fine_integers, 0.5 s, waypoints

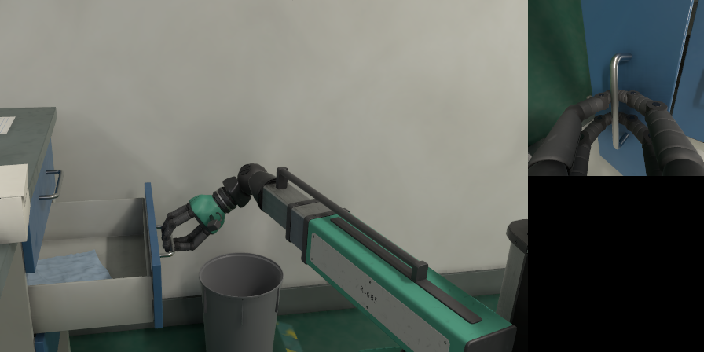R 447 -596 496, 80 3 -60, 60 3 80, 0, tips 18 -5 146, 18 4 144, -18 4 145, -18 -5 145. Camera 459 675 1180, -17 -91 -38, -99 16 4
44733,-59586,49621,16256,17092,8523,0,1837,-524,14650,1842,377,14449,-1842,385,14456,-1842,-515,14544

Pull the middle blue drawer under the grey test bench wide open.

34223,-60040,49641,16284,17095,8552,0,1842,2515,12623,1842,-3179,11698,-1842,-3111,11815,-1842,3219,11778
